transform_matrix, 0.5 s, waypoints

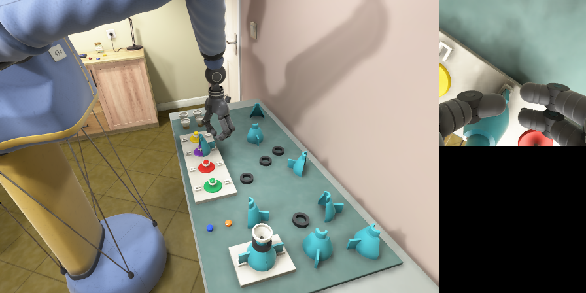R 647 -61 90, -5 -4 -100, 63 -78 0, 13, tips 0 -19 159, 15 17 160, -15 17 160. Base. Camera 551 -953 668, 9 81 -58, 99 -16 -6
matrix: 0.777 0.628 -0.045 0.647 0.627 -0.778 -0.042 -0.061 -0.061 0.004 -0.998 0.090; gripper: 0.013; thumb: 0.000 -0.019 0.159; index: 0.015 0.017 0.160; middle: -0.015 0.017 0.160
base: 0.000 0.000 0.000

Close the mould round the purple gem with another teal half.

matrix: 0.554 0.833 -0.001 0.814 0.833 -0.554 -0.008 -0.069 -0.007 0.004 -1.000 0.107; index: 0.015 0.017 0.161
